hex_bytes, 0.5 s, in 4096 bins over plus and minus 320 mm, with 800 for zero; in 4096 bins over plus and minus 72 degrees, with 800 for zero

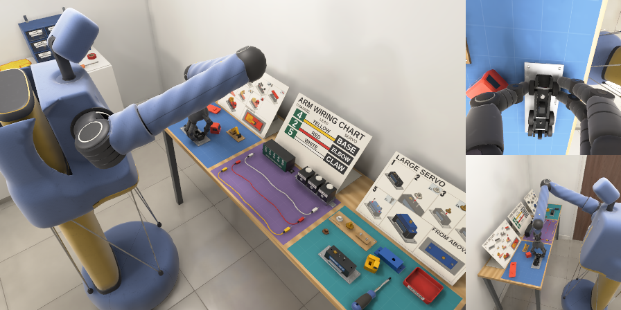R -180 1120 1335, -2 100 -2, -79 -3 -61, 49, tips 0 -36 176, 15 35 177, -15 35 178. Base. Camera 1154, 0 69 72, 100 0 0

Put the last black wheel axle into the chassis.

7FF7FB7FC800800800A3080079F81480084F80E80085880D800800800
